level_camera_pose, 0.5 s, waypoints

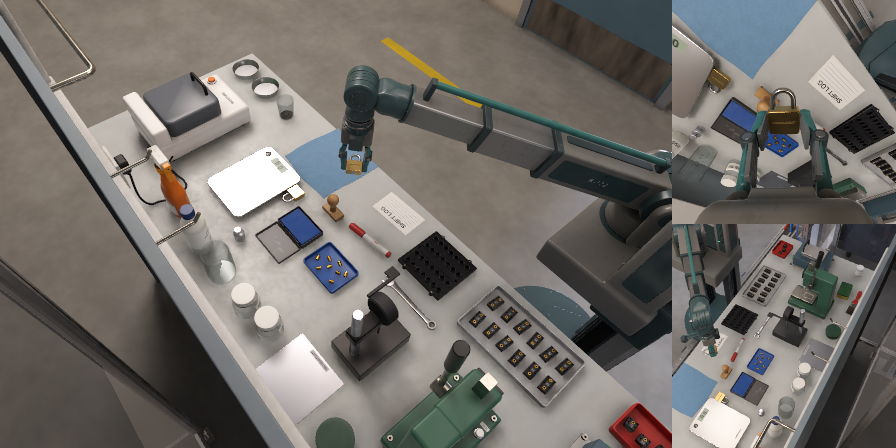R 49 873 770, -3 100 -2, 99 2 -13, 39. Base. Camera 1042, 0 83 56, 100 0 0
R512718443497600498599502487039 B500500500

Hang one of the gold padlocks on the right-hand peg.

R501692433483598486556498417030
